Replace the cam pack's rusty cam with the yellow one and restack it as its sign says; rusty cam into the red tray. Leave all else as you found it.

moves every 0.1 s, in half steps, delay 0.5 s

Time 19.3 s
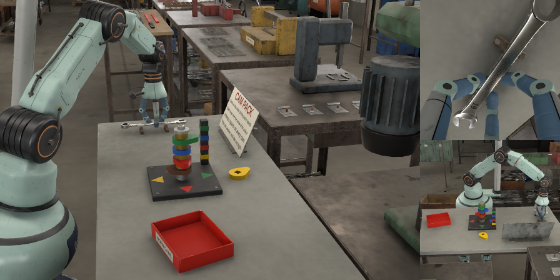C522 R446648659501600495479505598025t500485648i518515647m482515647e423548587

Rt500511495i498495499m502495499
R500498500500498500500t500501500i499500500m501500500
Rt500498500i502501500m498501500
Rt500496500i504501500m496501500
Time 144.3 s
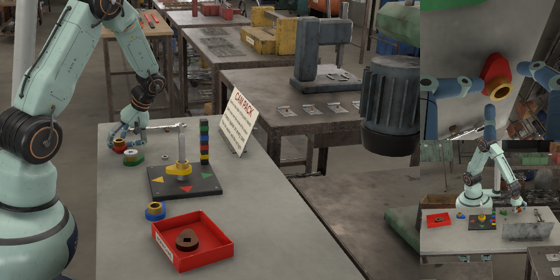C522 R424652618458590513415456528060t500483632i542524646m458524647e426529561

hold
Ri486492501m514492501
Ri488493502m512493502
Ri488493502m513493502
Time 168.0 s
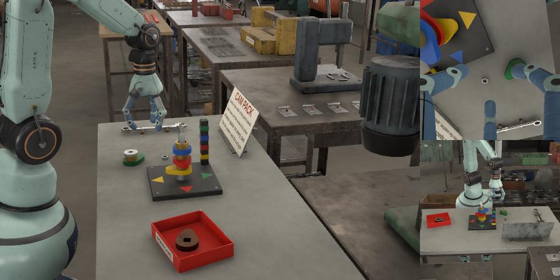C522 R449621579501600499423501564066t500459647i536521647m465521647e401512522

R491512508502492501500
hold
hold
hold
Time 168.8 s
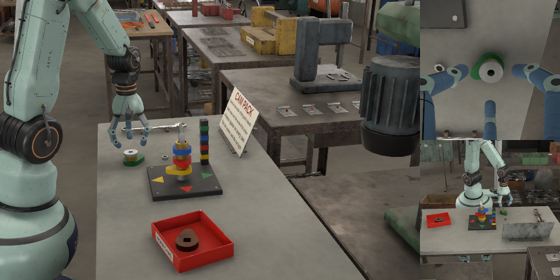C522 R435637590500600500405500531066t500459647i536521647m465521647e409514533

R499552502
R499542502
R500530500
R498520499
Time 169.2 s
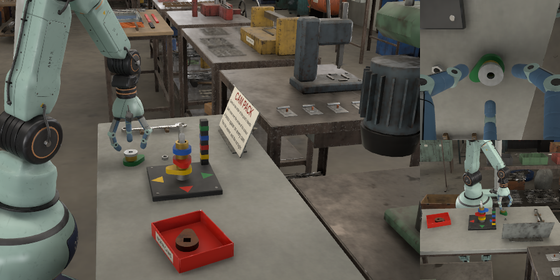C522 R434641590500600500405500532066t500459647i536521647m465521647e410515535

R498510499
R500504500
hold
hold
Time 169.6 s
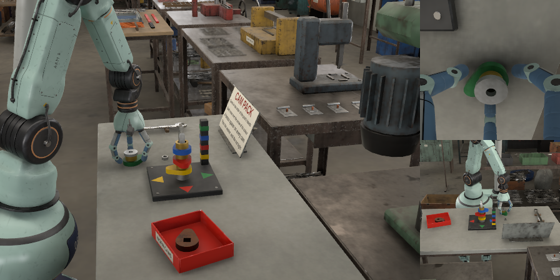C522 R434651590500600500405500532066t500459647i536521647m465521647e415518543

Rt500505500i496497500m505497500
hold
Rt500505500i496498500m505497500
Rt500505500i496498500m505497500
Rt500505500i496498500m505497500
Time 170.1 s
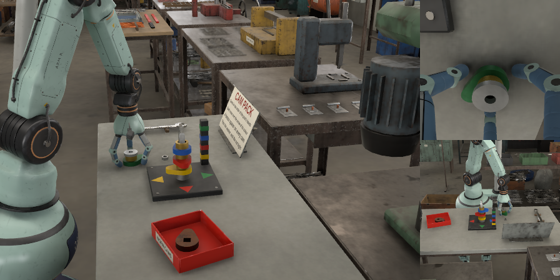C522 R434653590500600500405500532066t500459647i536521647m465521647e416519545

Rt500505500i496498500m505497500
Rt500505500i496498500m500499500
Rt500501500i496498500
Rt500504499i496498499m506496498
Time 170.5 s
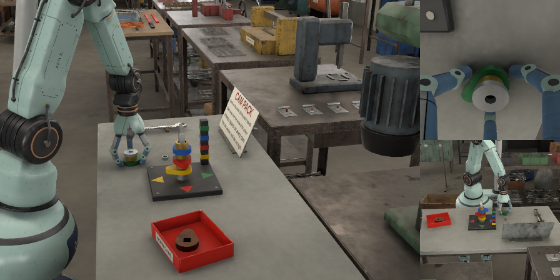C522 R434653590500600500405500532057t500464647i533519647m469518647e416519545

Rt500509496i490494496m514492495
Rt500514495i484491494m520489492
Rt500514495i484491494m519489492
R501498498i484491494
R500492500
R500482500
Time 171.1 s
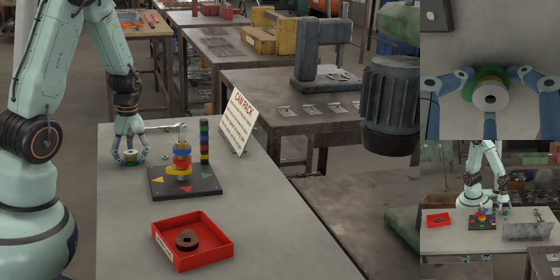C522 R434653590500600500405500532049t500468647i528517647m471517647e416519545

R500466500
R500456500
R500456500
R500466500
R500482500
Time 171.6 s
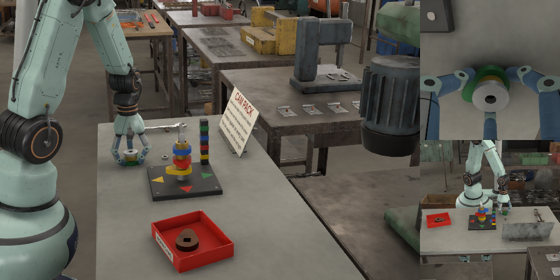C522 R434652590500600500405500532047t500469646i528516646m473516647e416518544

R500492500
hold
hold
R506490494500502500500
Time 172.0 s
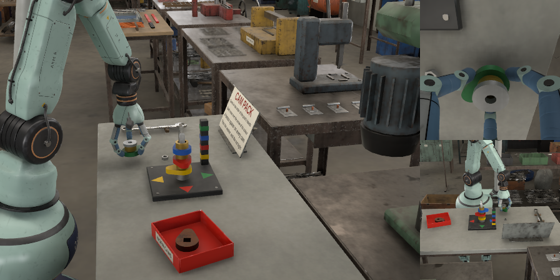C522 R434644590500600500405500532047t500469646i528516646m473516647e412516539

R514478487500506500500
R529458478500510500500
R540440470500514500500
R548428461500518500500
R555420458498520499500i484492494m517488493
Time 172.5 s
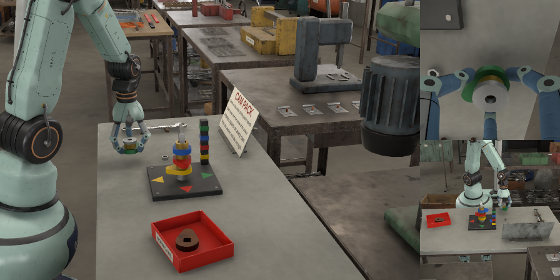C522 R434643590500600500405500532047t500469646i528516646m473516647e411515537

R557418454498520499500
R557418454499520497500
R556418456499520497500
R557422454500522500500
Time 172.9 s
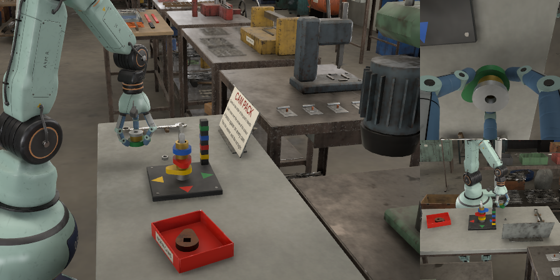C522 R441633585500600501408499540047t500469646i528516646m473516647e408514530

R561436450500524500500
R568452447498524499500
R568480447498524499500
R563504451498522499500
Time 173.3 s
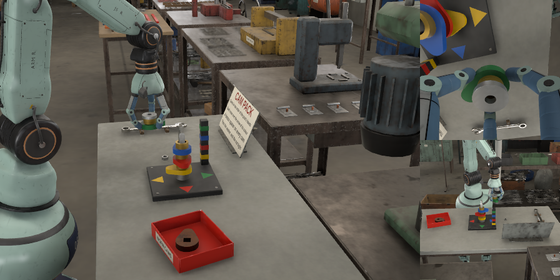C522 R453616575500600501415500553047t500469646i527516646m472516647e400512521

R546512464498516499500
R529510478499510497500
R513506489499506497500
hold
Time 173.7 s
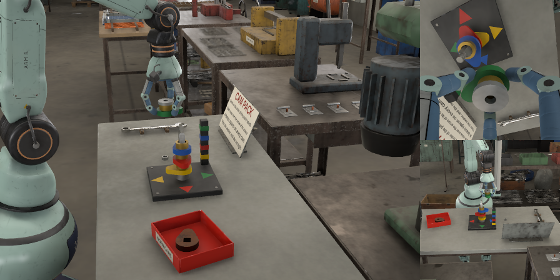C522 R467603565500600501426499567047t500469646i527516646m472516647e397511521

hold
hold
R499506502500498500500
R499514502500496500500
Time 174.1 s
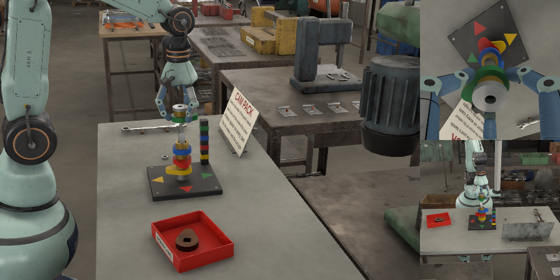C522 R476606558501600501434500575047t500469646i527516646m472516647e401512524

R499520502
R497522501
R498524499
R500524500
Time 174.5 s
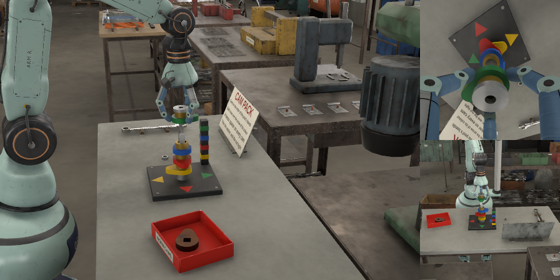C522 R476606558501600500434500575047t500469646i527516646m472516647e402512524

R500520500
R500516500
R500508500i485491494m519489493
hold
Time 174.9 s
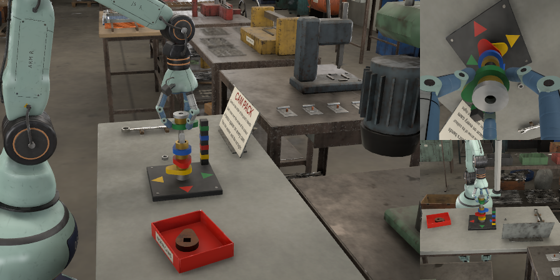C522 R475611558501600500433500574047t500469646i527516646m472516647e403512525

hold
hold
R500504500
R500512500
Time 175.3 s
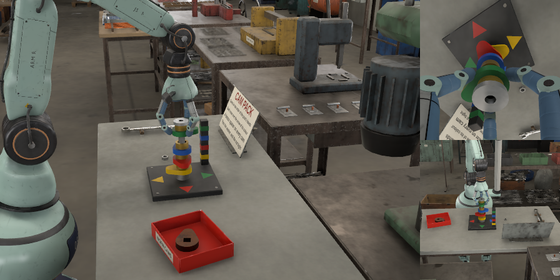C522 R476616558501600500433500574047t500469646i527516646m472516647e405513526

R500516500
R500516500
R500516500
R500512500
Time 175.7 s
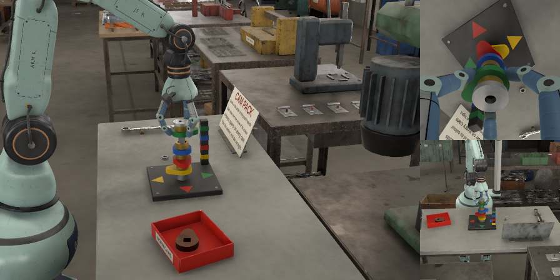C522 R476616558501600500433500574047t500469646i528516646m473516647e405513526

R500506500
hold
hold
R500500500500498500500t500510497i488494496m513491495
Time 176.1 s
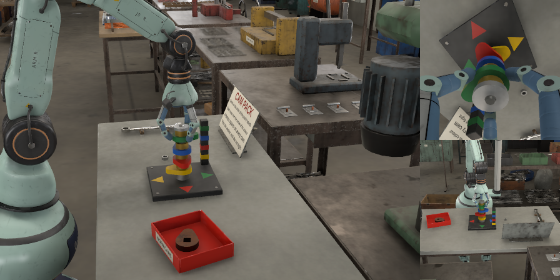C522 R476620558501600500433500574047t500469646i528516646m473516647e407513526

Rt500503499i496498499m505497499
R500498500500498500500t500499500i501500500m499501500
Rt500497500i503501500m497502500
Rt500495500i504502500m496503500
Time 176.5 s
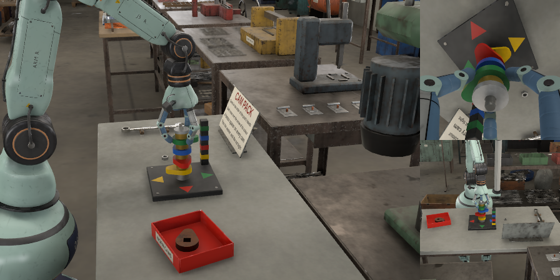C522 R476622558501600500433500574047t500469646i528516646m473516647e408513527

Rt500491500i508505500m492505499
R500492500500502500500i505504500m494503499
R498482499t500496500
R498466499m499500500
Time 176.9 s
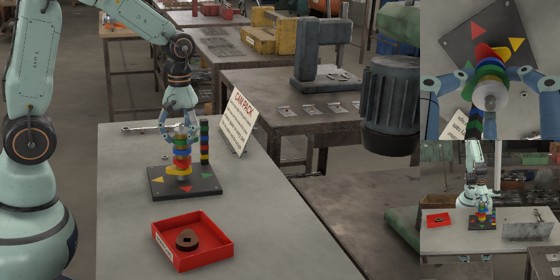C522 R476621558501600501432500573050t500468647i529516646m471517647e408513527

R500452500
R500446500
R500446500
R500458500
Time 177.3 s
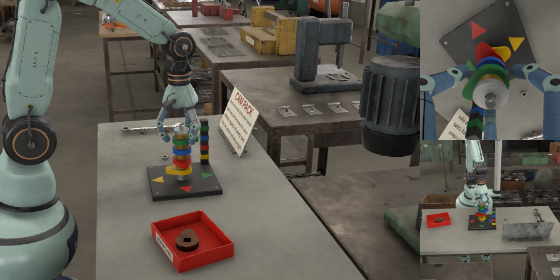C522 R476620558501600501433500574066t500459647i535520646m465521647e408513527

R500474500
R500488500
hold
hold
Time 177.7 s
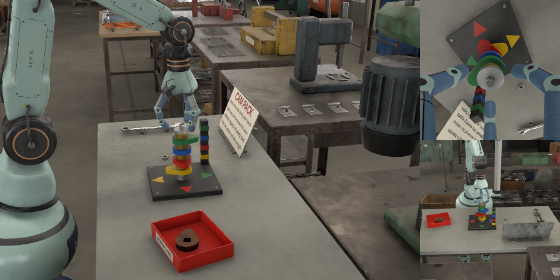C522 R476610558501600501433500574066t500459647i535521646m464521647e403512525

hold
Rt500494502i505503502m495503502
Rt500481503i517509503m484509503
Rt500468502i528516502m472516502
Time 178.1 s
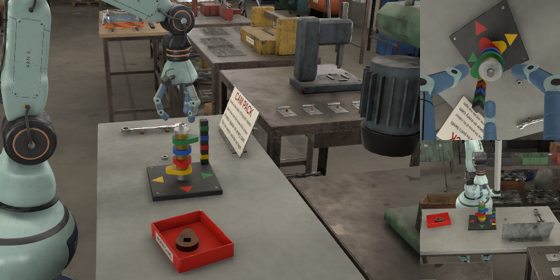C522 R476605558501600501432500574066t500459647i535521646m464521647e401512524

Rt500469499i530517498m470517498
Rt500476497i521512497
Rt500488497
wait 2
R496498511500496500500t500506500i495497500m505497500
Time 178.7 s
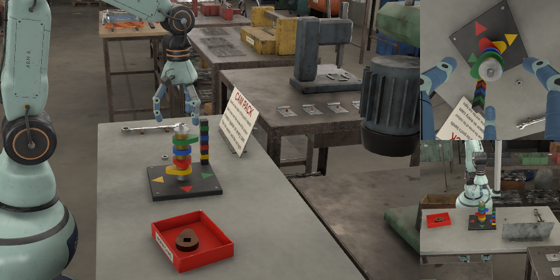C522 R475605558501600501432500574113t500435650i555532650m444532650e401512524

R489496526500488500500t500513500i490494500m510494500
R480498551500476500500m510494500
R471500574500466500500t500509499i492495499m509495499
R463510592500456500500t500506499i491495499m509495499
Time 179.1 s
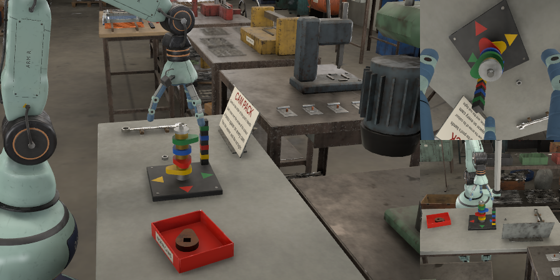C522 R475605558501600501432500574142t500418647i571541647m430541647e401512524

R462520598500452500500t500505500i491495500m510495500
R462534598501454503500t500506500i490494500m510494500
R465548588501458503500t500507500i489494500m511494500
R473572570502466501500t500508500i490494500m510494500
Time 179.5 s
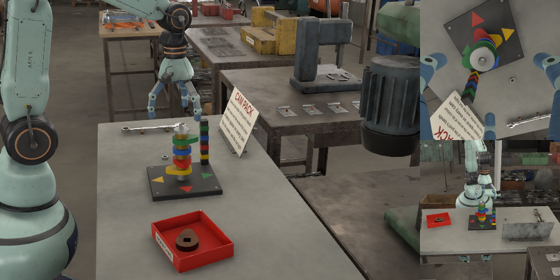C522 R472605566501600500424500565124t500430647i561535647m440535647e402512524

R482590547502476501500t500508500i490494500m510494499
R487604530502486501500t500508500i490494495m510494494
R492608518503492499500t500508500i490494492m510494491
R495602513501494498500t500508500i488493487m512493488
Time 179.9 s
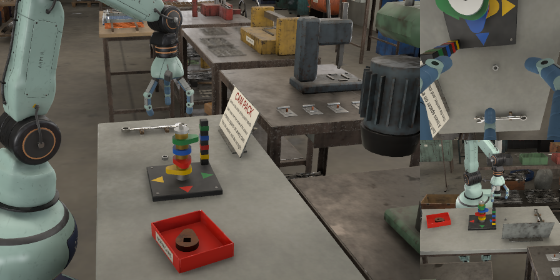C522 R464610586500600500407500536102t500437647i550529647m451528647e407513528

R496590511500494500500t500511496i489494490m510494491
R497566510t500512493i490494494m510494495
R497542505503498499500t500512490i493496498m504498498
R499518502t500512489i495497499m504498499
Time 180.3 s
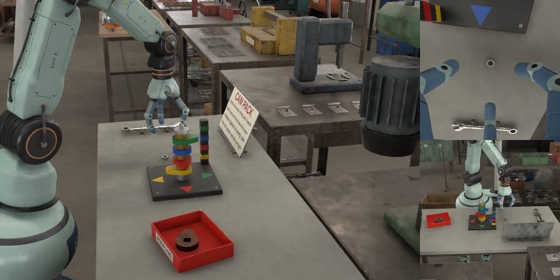C522 R461630595500600500402500520076t500447647i537521644m464521643e416517538

Rt500510493
Rt500508496
Rt500506499
Rt500494503i498499499m502499499
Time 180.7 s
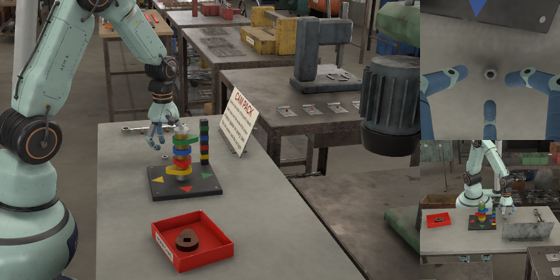C522 R460647598500600500401500517047t500461642i524514633m476514633e423522548

Rt500496502i494497497m506496497
Rt500502499i499500500m500499500
Rt500507498i502501501
Rm498502502
